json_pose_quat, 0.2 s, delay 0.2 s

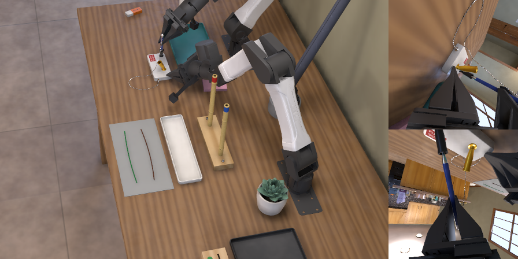R 341 -255 122, 77 30 -57, -56 75 -36, 8. L 326 -203 24, 40 -77 -50, 37 -36 86, 0. Camera 694 1288 1396, -21 -66 -73, -97 24 5
{"right": {"position": [0.341, -0.255, 0.122], "rotation": [0.464, -0.353, 0.812, -0.019], "gripper": 0.008}, "left": {"position": [0.326, -0.203, 0.024], "rotation": [0.495, 0.820, 0.276, 0.080], "gripper": 0.000}}

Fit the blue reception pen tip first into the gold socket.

{"right": {"position": [0.361, -0.230, 0.148], "rotation": [0.435, -0.315, 0.843, 0.023], "gripper": 0.003}}
